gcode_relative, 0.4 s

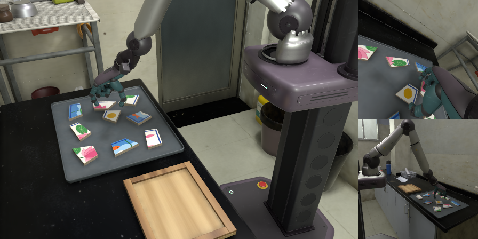R 558 -192 56, 1 0 -100, 95 -32 1, 45, tips 14 6 121, 15 88 122, 6 44 74, -10 40 66, -21 39 60. Base. Camera 577 775 623, -22 -80 -56, -96 27 -1

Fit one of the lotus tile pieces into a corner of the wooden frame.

G91 G1 X-1.4 Y2.4 Z-22.3 A0.1 B0.5 C-0.5 S45.0
